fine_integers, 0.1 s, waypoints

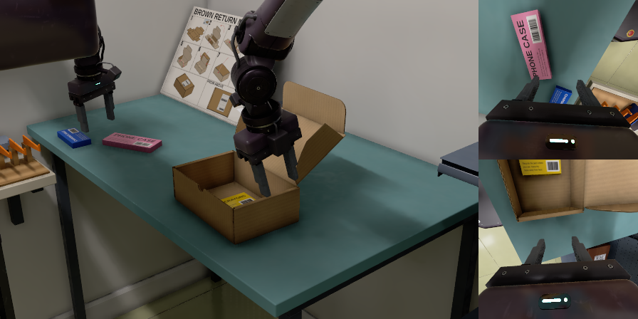R 417 -167 132, 25 -1 -97, 97 -1 25, 54. L 326 479 79, 7 5 -100, -95 -30 -9, 75. Base. Camera -221 -1006 635, 50 77 -40, 83 -56 -2
41680,-16725,13216,20900,20747,2653,5367,32601,47860,7857,-24686,18019,-441,7541,0,0,0

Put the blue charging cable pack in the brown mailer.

41693,-16811,13194,20948,20691,2679,5367,30215,54968,6672,-22835,20163,868,7541,25,23,9
